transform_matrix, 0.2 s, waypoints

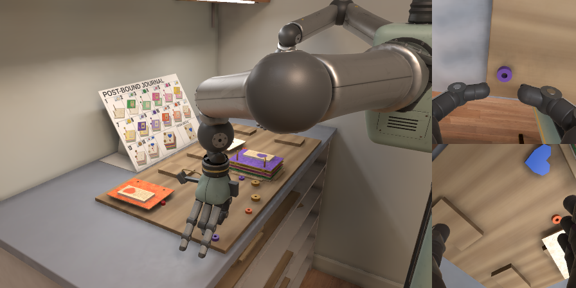R 453 -197 992, 0 0 -100, 56 83 0, 123, tips 0 -71 145, 23 70 147, 0 69 146, -23 69 146. L 377 389 904, -1 0 -100, 6 -100 0, 27, tips 0 23 129, 23 -103 129, 0 -22 130, -23 -103 129. Base. Camera 49 948 1373, 47 -80 -37, -86 -51 1
right matrix: -0.831 0.556 0.000 0.453 0.556 0.831 0.003 -0.197 0.002 0.002 -1.000 0.992; gripper: 0.123; thumb: 0.000 -0.071 0.145; index: 0.023 0.070 0.147; middle: 0.000 0.069 0.146; ring: -0.023 0.069 0.146
left matrix: 0.998 0.055 -0.006 0.377 0.055 -0.998 -0.002 0.389 -0.006 0.002 -1.000 0.904; gripper: 0.027; thumb: 0.000 0.023 0.129; index: 0.023 -0.103 0.129; middle: 0.000 -0.022 0.130; ring: -0.023 -0.103 0.129
base: 0.000 0.000 0.000

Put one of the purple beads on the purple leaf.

right matrix: -0.831 0.556 0.000 0.452 0.556 0.831 0.003 -0.197 0.002 0.003 -1.000 0.992; gripper: 0.122; thumb: 0.000 -0.070 0.145; index: 0.023 0.069 0.147; middle: 0.000 0.068 0.146; ring: -0.023 0.068 0.147
left matrix: 0.895 0.447 -0.003 0.376 0.447 -0.895 0.001 0.390 -0.002 -0.003 -1.000 0.895; gripper: 0.028; ring: -0.023 -0.102 0.129
